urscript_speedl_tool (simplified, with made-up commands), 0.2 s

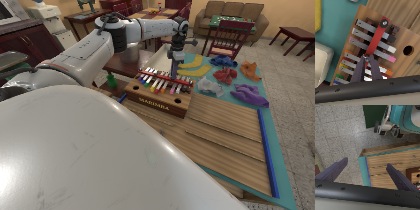R 393 87 -114, 0 100 0, -74 0 67, 128. L 99 406 556, 0 100 0, 17 0 -98, 16. Base. Head 42 52. Camera 583, 0 78 62, 100 0 0

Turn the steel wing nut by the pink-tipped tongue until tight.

right: speedl(in_tool([0.000, 0.000, 0.000, 0.00, 0.00, 0.00]), a=5)
right: rq_move(0)
left: speedl(in_tool([-0.002, -0.001, 0.000, -0.01, -0.01, 0.55]), a=5)
left: rq_move(255)
set_base([0.000, 0.000, 0.00])
set_head([0.00, 0.00])
